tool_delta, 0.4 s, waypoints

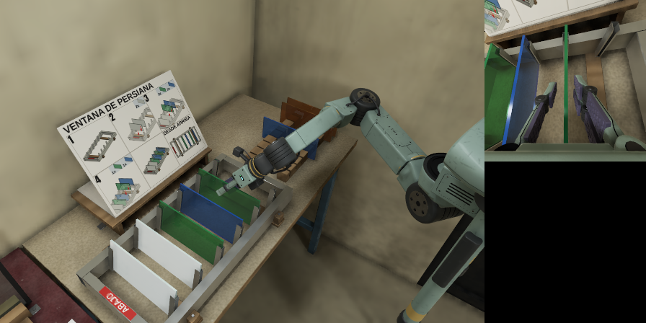R -40 794 760, -61 77 19, 57 26 78, 30. Camera 890, 1 67 75, 100 -2 0

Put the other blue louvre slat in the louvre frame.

R543513442499500499500
